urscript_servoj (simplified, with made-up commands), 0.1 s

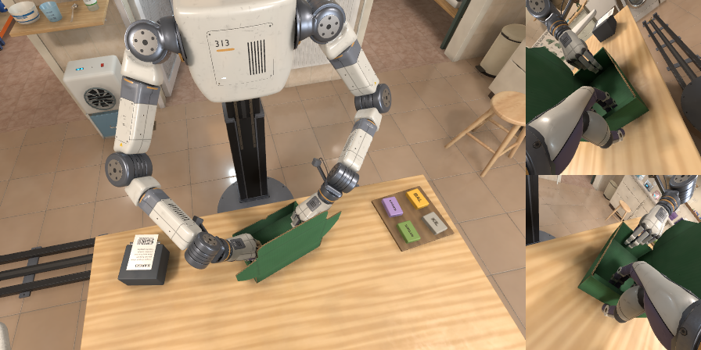R joints 33 27 -53 77 79 -72 -80, 466 -94 846, 2 1 -100, -31 95 0, 36, tips 15 21 125, 24 72 126, 7 72 125, -10 38 63, -22 39 57. L joints 7 37 -38 105 57 -56 -41, 395 127 845, 1 0 -100, -31 95 -1, 36, tips 15 -21 124, 24 -73 126, 7 -72 125, -10 -39 63, -21 -39 56. Torso joints 847. Base. Camera 804 -64 1762, -56 8 -82, 19 98 -4
right: servoj([0.5834, 0.4757, -0.9187, 1.3526, 1.3818, -1.2577, -1.3986])
right: rq_move(158)
right: set_thumb([0.015, 0.021, 0.125])
right: set_index([0.024, 0.072, 0.126])
right: set_middle([0.007, 0.072, 0.125])
right: set_ring([-0.010, 0.038, 0.063])
right: set_little([-0.022, 0.039, 0.057])
left: servoj([0.1302, 0.6532, -0.6603, 1.8262, 0.9943, -0.9792, -0.7204])
left: rq_move(159)
left: set_thumb([0.015, -0.021, 0.124])
left: set_index([0.024, -0.073, 0.126])
left: set_middle([0.007, -0.072, 0.125])
left: set_ring([-0.010, -0.039, 0.063])
left: set_little([-0.021, -0.039, 0.056])
set_torso([0.847])
set_base([0.000, 0.000, 0.0000])

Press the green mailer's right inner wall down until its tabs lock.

right: servoj([0.5902, 0.4597, -0.9229, 1.3127, 1.3865, -1.2648, -1.4116])
right: set_index([0.024, 0.073, 0.126])
right: set_ring([-0.011, 0.039, 0.071])
right: set_little([-0.021, 0.039, 0.058])
left: servoj([0.1397, 0.6433, -0.6670, 1.7945, 1.0102, -0.9853, -0.7336])
left: rq_move(158)
left: set_thumb([0.016, -0.021, 0.124])
left: set_middle([0.006, -0.072, 0.125])
left: set_ring([-0.010, -0.039, 0.072])
left: set_little([-0.022, -0.039, 0.058])
set_torso([0.846])
set_base([0.000, 0.000, 0.0001])
